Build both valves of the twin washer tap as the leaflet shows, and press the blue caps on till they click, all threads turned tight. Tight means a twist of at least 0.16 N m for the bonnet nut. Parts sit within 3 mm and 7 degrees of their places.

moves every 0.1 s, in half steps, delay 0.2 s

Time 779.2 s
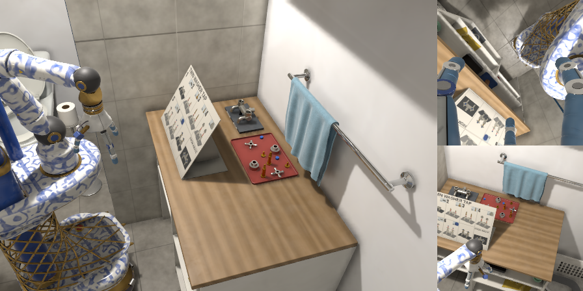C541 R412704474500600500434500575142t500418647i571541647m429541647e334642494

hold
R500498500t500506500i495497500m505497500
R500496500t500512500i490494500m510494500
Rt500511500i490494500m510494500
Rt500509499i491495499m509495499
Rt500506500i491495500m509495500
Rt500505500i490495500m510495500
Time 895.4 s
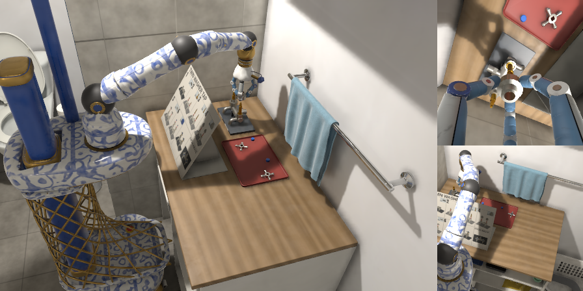C541 R534719586499600501404499471032t500475646i521512646m480511646e478644531

R499506498
R499502498
hold
hold
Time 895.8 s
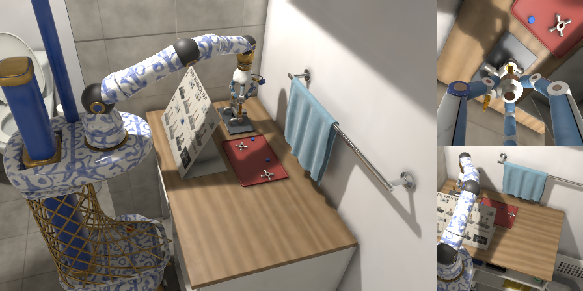C541 R534724587499600500410499457032t500475646i521512646m480511646e479646531

hold
R499500498501500496500
R499502496500500494500
R497506497
R499510498
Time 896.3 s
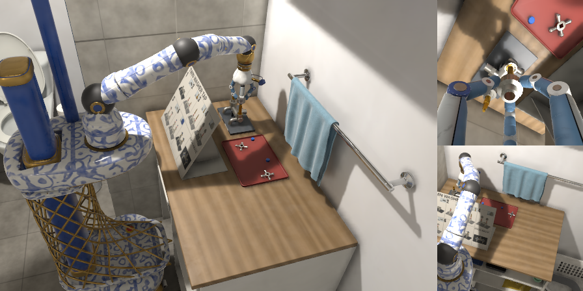C541 R534724587500600501410500457032t500475646i521512646m480511646e478645530

R500512500
R500510500
R498510501
R500510500
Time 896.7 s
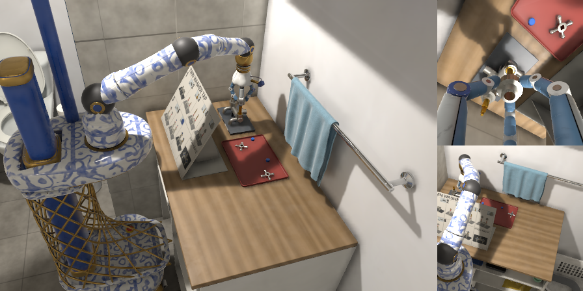C541 R534726586502600501410502457032t500475646i521512646m480511646e478645530

R500510500
R500510500
R499510498
R499510498
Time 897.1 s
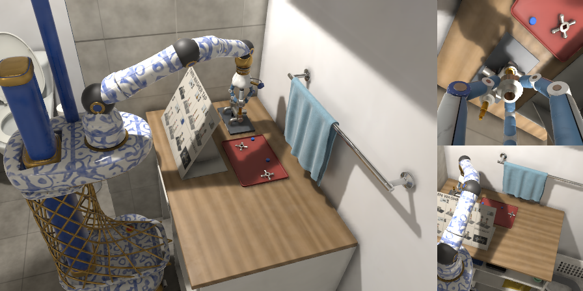C541 R534729586502600501410502457032t500475646i521512646m480511646e479645530

R500510500
R498510501
R498510501
R500510500
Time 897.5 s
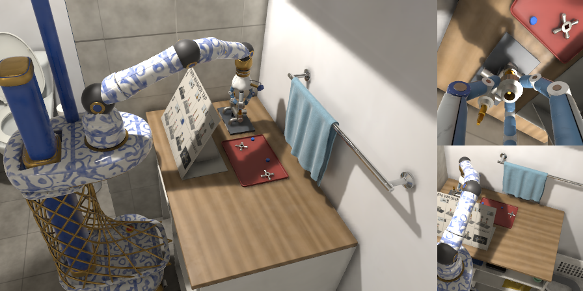C541 R534731586502600501410502457032t500475646i521512646m480511646e479646530

R500510500
R500510500
R499510498
R499510498
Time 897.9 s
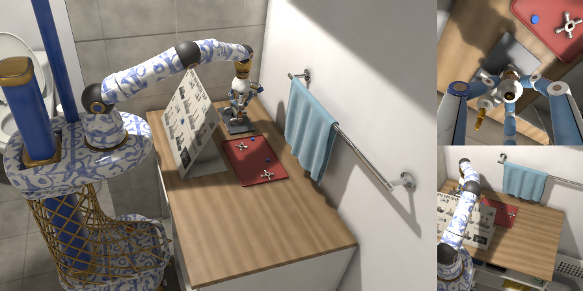C541 R534733586502600501410502457032t500475646i521512646m480511646e480647530

R500510500
R500510500
R500510500
R499510498t500510496m512493495
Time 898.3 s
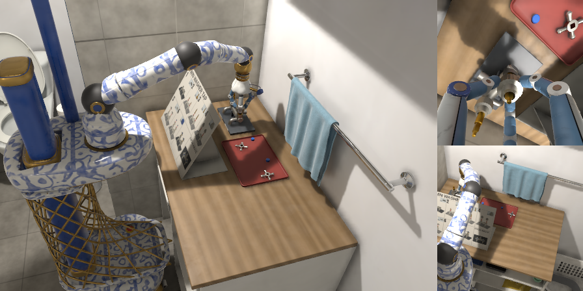C541 R534736586502600501410502457032t500475646i521512646m480511646e480648530

R500510500
R500510500
R500510500
R498510499
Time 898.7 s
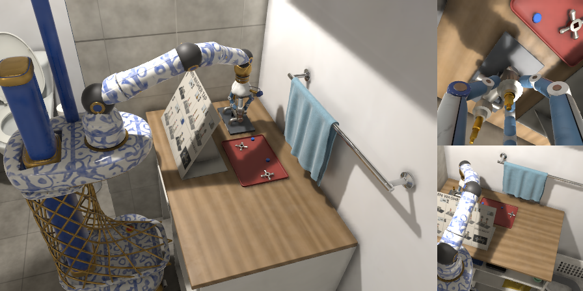C541 R534738586502600501410502457032t500475646i521512646m480511646e481650531

R498510501
R500510500
R500512500
R500510500
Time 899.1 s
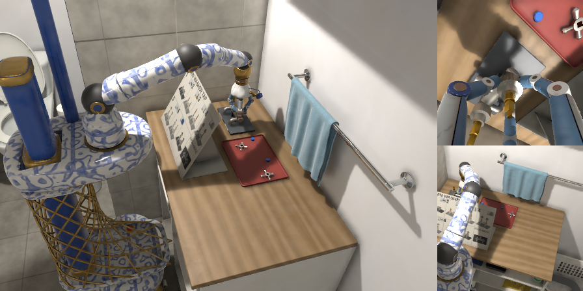C541 R534741586502600501410502457032t500475646i521512645m479512646e481651531

R500498500
hold
hold
hold
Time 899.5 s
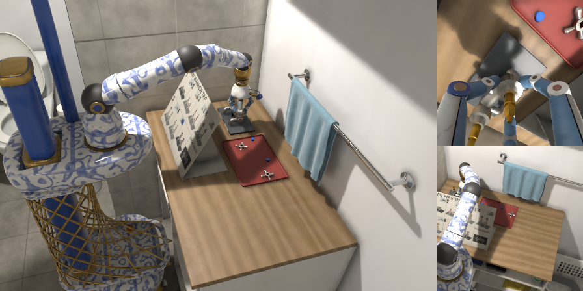C541 R534741586502600501410502457032t500475646i521512645m479511646e481651531

hold
hold
R500500500500544500500
R499500498498590499500
R499500498498608499500
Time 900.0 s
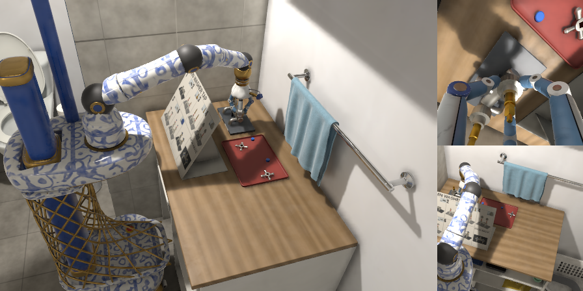C541 R534741586502600501408502460032t500475646i521512645m480512646e481651531

R499500498500608500500
R501500498500608500500
R501500498498608501500
R501500496498608501500
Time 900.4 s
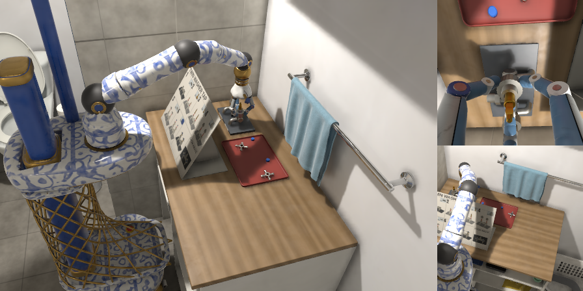C541 R534742586502600500407502537032t500475646i521512645m479512646e479649535

R501500496498608501500
R501498496498608501500
R499500496498608501500i488493495m513492493
R499500496498608501500
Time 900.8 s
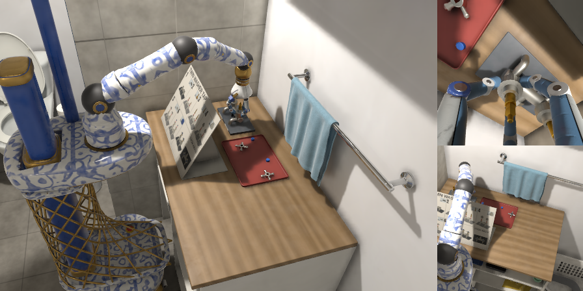C541 R534742586500600499462502593032t500476645i521512645m479512646e477648540

R499498496498608501500
R499498496498608501500
R499498496499608498500
R499498496499608498500
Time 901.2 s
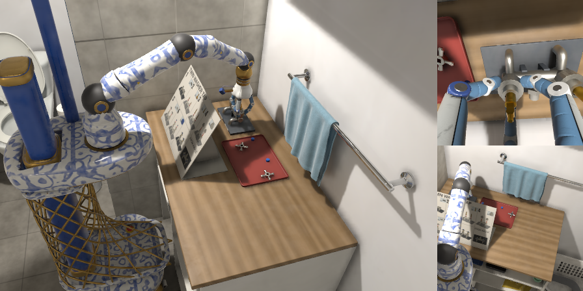C541 R534742586499600499541502591033t500476645i521513646m480513645e475647544

R499498496500608500500
R499498496498608501500
R499498496498608501500i485493494m511491495
R499498496500608500500
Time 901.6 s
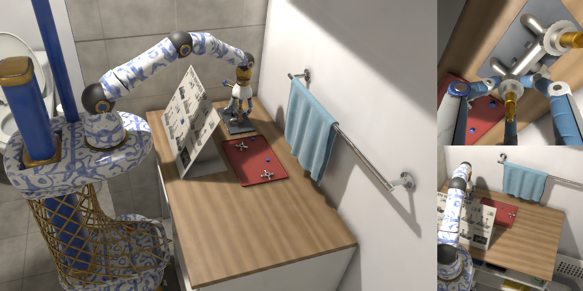C541 R534742586498600500594502534033t500476645i522512646m480513645e472646547

R499498496499608498500
R499498498498608499500
R499498498500608500500
R499498498500608500500
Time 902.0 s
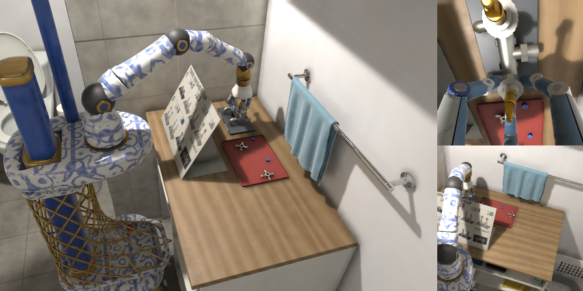C541 R534742586499600501590502455033t500475645i522512646m481512645e470646551

R499498498499608498500
R499498498499608498500
R499498498500608500500i486495494
R501498498500608500500
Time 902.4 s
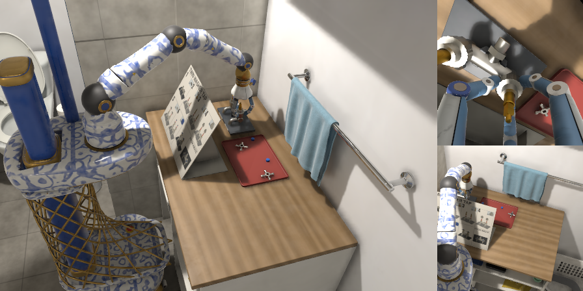C541 R534742586500600502530502405032t500475646i521511646m480511646e467645556

R502496499499608498500
R502496499499608498500
R501496498499604498500
R503496497500586500500
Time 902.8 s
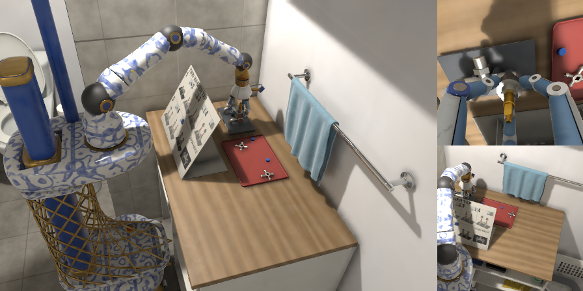C541 R534742586501600502452502413033t500475646i520512646m479511646e463646560

R503496497500566500500i489494495m514493494
R503498497499556498500
R503496497499550498500e479526535
R503496497499530498500
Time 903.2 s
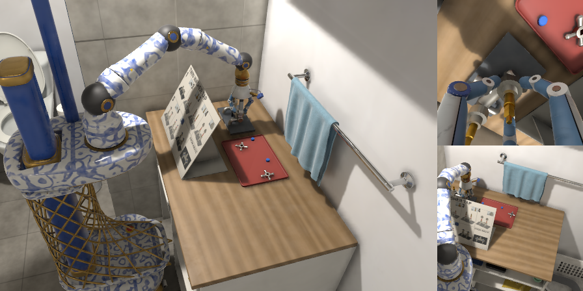C541 R534742586501600501411502455033t500475646i520513646m478512646e461648564

hold
Ri489492494m515491493
hold
R500498500500500500500
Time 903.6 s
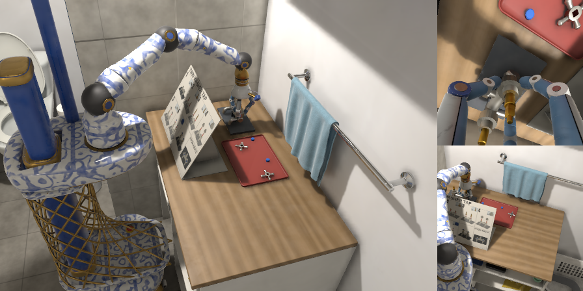C541 R534742587502600501404502473033t500476645i520513646m478513646e458652569

hold
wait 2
R500498500500500500500
hold
hold
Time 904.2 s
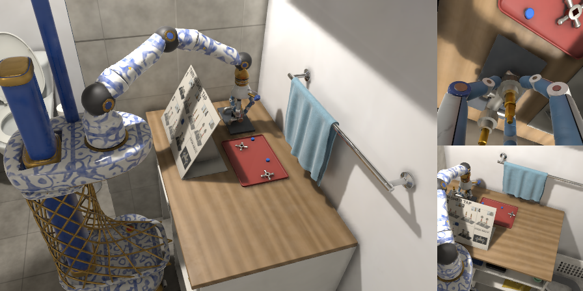C541 R534742587502600501404502473033t500476645i520513646m478513646e458652569

hold
R500498500500500500500
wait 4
R501498498t500504498i493496497m507496497
R503496497t500501500i499500500m500500501e496508507
R503494497t500499500i501500500m499500500
R503496497498498499500t500498500i502501500m499500500
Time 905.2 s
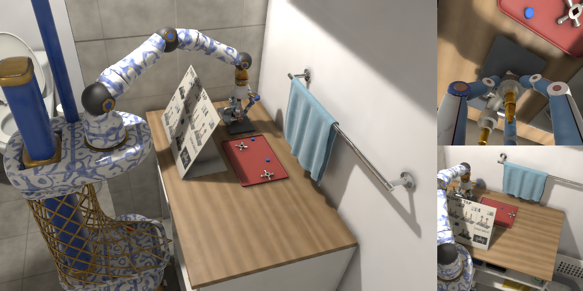C541 R534742587502600501404502474033t500476645i521513646m479513646e458652569

R501498498498484499500t500497500i502501500m499500499
R500500500498466501500t500497500i503501500m500500499
R499500498498444501500t500497500i503502500m499501499
R499500498498428501500m500501499
